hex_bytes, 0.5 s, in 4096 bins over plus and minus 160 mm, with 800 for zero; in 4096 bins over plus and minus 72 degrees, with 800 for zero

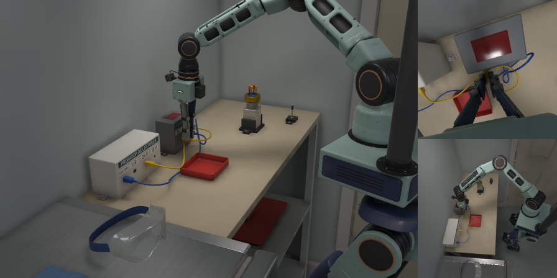R -75 581 1395, -4 100 2, 45 0 89, 11. Base. Camera 652, -1 40 92, 100 2 0

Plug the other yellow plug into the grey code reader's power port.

8807F8806800800800FFF800800800
